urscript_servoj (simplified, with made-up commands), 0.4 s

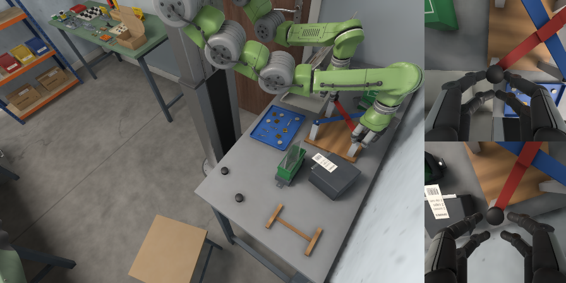R joints -24 39 9 49 140 119 90, 597 26 132, 0 0 -100, 28 96 0, 41, tips 19 -29 146, 18 28 146, -18 17 144, -18 -17 144. L joints -4 -36 67 73 132 131 -129, 406 175 132, 0 0 -100, 8 -100 0, 26, tips 19 20 147, 18 -22 147, -18 -7 142, -18 8 142. Torso joints 820. Base. Camera 601 -597 817, -51 36 -78, 74 65 -18
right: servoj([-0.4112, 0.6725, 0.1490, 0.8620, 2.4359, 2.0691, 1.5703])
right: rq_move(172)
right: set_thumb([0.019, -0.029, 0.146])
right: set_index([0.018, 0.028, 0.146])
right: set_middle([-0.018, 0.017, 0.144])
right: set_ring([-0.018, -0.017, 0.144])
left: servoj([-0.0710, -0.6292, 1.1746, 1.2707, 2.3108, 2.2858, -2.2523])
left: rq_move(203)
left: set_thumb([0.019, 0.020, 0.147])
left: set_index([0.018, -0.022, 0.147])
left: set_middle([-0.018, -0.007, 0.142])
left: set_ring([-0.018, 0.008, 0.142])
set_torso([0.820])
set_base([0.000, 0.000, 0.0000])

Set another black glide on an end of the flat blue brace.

right: servoj([-0.4059, 0.6478, 0.1804, 0.8892, 2.4115, 2.1183, 1.5330])
right: rq_move(170)
right: set_thumb([0.019, -0.029, 0.147])
right: set_index([0.018, 0.029, 0.146])
right: set_middle([-0.018, 0.028, 0.146])
right: set_ring([-0.018, -0.028, 0.146])
left: servoj([-0.0722, -0.6302, 1.1748, 1.2707, 2.3091, 2.2864, -2.2522])
left: rq_move(233)
left: set_thumb([0.018, 0.011, 0.144])
left: set_index([0.021, -0.006, 0.142])
